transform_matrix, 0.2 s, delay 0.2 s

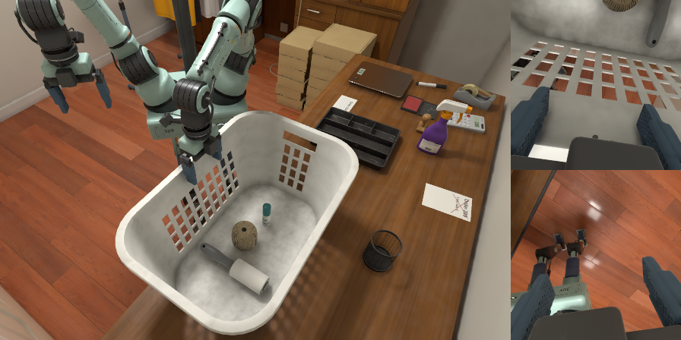R 298 -265 383, 0 0 -100, 0 -100 0, 94. L 441 1 243, 0 0 -100, 71 -71 0, 94. Camera 1023 20 865, -65 13 -75, 20 98 0
right matrix: 1.000 0.000 0.000 0.298 0.000 -1.000 0.000 -0.265 0.000 0.000 -1.000 0.383; gripper: 0.094
left matrix: 0.707 0.707 0.003 0.441 0.707 -0.707 0.002 0.001 0.003 0.001 -1.000 0.243; gripper: 0.094

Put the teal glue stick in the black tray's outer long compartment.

right matrix: 1.000 0.000 0.000 0.298 0.000 -1.000 0.000 -0.266 0.000 0.000 -1.000 0.383
left matrix: 0.836 0.549 0.018 0.453 0.549 -0.836 0.005 0.032 0.018 0.006 -1.000 0.237; gripper: 0.055
